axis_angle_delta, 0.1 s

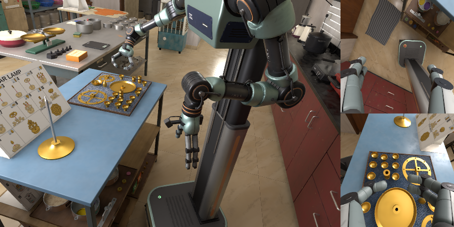R 346 -551 966, 40 53 -75, 89 -43 17, 38, tips 0 -28 130, 12 27 131, -12 27 131. L 203 236 1010, 0 0 -100, -1 -100 0, 126, tips 0 75 145, 12 -74 147, -12 -74 147. Base. Camera 456 764 1526, -28 -79 -55, -96 27 10

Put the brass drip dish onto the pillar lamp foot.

right position: -1.0 -4.5 -0.2; rotation: 0.14 -0.28 -0.95 13.7; gripper: 3.9; thumb: 0.0 0.0 -0.1; index: 0.0 0.0 0.0; middle: 0.0 0.0 0.0
left position: 0.0 0.0 0.0
base: 0.0 0.0 0.0
